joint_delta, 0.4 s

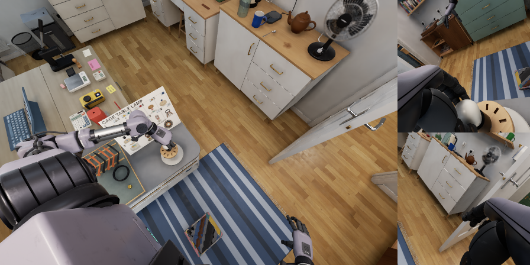R joints -20 30 97 59 -31 -36, 387 -375 157, 21 12 -97, 91 34 23, 96, tips 15 -12 123, 26 106 124, 5 106 125, -16 106 122, -40 102 103. L joints -33 51 118 76 -54 -63, 260 349 219, 0 0 -100, -33 94 0, 35, tips 15 -22 124, 23 -72 126, 5 -72 125, -12 -43 55, -28 -40 51. Torso joints 639. Base. Head 44 67. Camera 201 40 1008, 28 27 -92, 69 -72 0

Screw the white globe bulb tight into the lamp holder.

Rt500500500i500500500m500500500r500500500l500500500 L514493492511471468485t505457481i498525492m500521491r500501501l500500500 B500500500
